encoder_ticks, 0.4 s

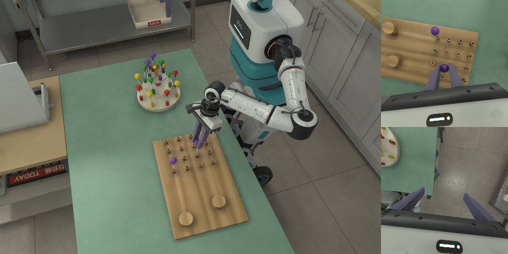R joints 111 79 -86 107 -79 112 -150, 370 -420 232, 0 0 -100, 0 -100 0, 128. L joints 86 75 -84 120 78 -86 62, 439 353 108, 25 7 -97, 28 -96 0, 26. Torso joints 322. Base. Camera 676 1048 1148, -18 -59 -79, -96 29 0
3308,2952,1069,3268,1154,3322,343,128,3032,2899,1097,3418,2930,1071,2752,26,322,0,0,2048

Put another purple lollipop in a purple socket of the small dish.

3307,2953,1068,3268,1154,3320,343,128,3109,2843,1130,3411,2999,986,2767,19,322,0,0,2048
